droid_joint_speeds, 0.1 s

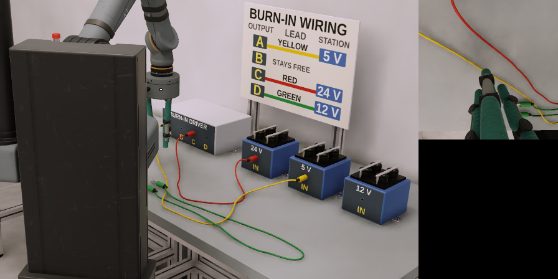R joints -33 53 39 119 -6 24 -35, 499 -29 82, 0 0 -100, 14 -99 0, 30. Torso joints 855. Base. Camera -1165 -373 714, 93 12 -35, 13 -99 3

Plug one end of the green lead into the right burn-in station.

[0.15, 0.11, -0.10, 0.45, 0.19, -0.31, -0.92, 0.76, 0.000, 0.000, 0.000, 0.00]
